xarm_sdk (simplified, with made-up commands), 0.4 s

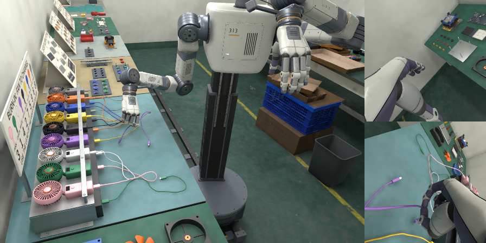R 236 -481 89, 10 -25 -96, 93 38 0, 0, tips 20 40 107, 22 52 108, 7 45 63, -10 43 56, -21 41 51. L 607 -16 497, 0 0 -100, -100 0 0, 96, tips 15 12 123, 21 -106 124, 4 -106 125, -13 -107 122, -28 -104 102. Base. Camera 1285 -321 791, -84 6 -54, 4 100 5
right.set_servo_cartesian([236.3, -480.7, 89.0, -179.9, 15.7, 112.3])
right.set_gripper_position(0)
right.move_thumb(19.7, 40.4, 106.6)
right.move_index(22.3, 52.2, 108.0)
right.move_middle(6.6, 44.5, 63.2)
right.move_ring(-9.8, 43.1, 56.3)
right.move_little(-21.4, 41.5, 51.3)
left.set_servo_cartesian([607.3, -15.7, 497.3, 179.9, 0.0, -89.9])
left.set_gripper_position(850)
left.move_thumb(15.1, 12.0, 123.1)
left.move_index(21.1, -105.7, 124.2)
left.move_middle(4.0, -106.2, 125.3)
left.move_ring(-12.5, -106.9, 121.6)
left.move_little(-28.1, -104.4, 102.2)
base.move(0.0, 0.0, 0.0)

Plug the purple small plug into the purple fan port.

right.set_servo_cartesian([232.2, -467.9, 54.7, -180.0, 15.8, 111.3])
right.move_thumb(18.8, 46.4, 103.7)
right.move_index(20.3, 47.2, 105.0)
right.move_middle(6.6, 45.5, 62.2)
right.move_ring(-9.9, 43.3, 56.0)
right.move_little(-21.0, 41.5, 51.3)
left.set_servo_cartesian([606.9, -15.5, 497.4, 179.9, 0.0, -89.9])
